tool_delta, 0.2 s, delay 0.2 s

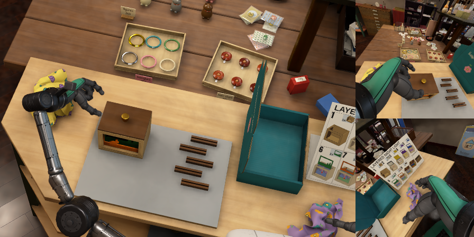R 575 1395 613, -39 65 65, 92 31 24, 96, tips 15 -12 123, 21 106 124, 4 106 125, -13 107 122, -28 104 102. L -109 1423 973, 72 69 -5, -3 -3 -100, 41, tips 15 -8 124, 15 -85 126, 6 -44 74, -10 -40 66, -21 -39 60. Base. Camera 1694, 7 84 54, 100 -9 0

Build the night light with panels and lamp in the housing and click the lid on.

done
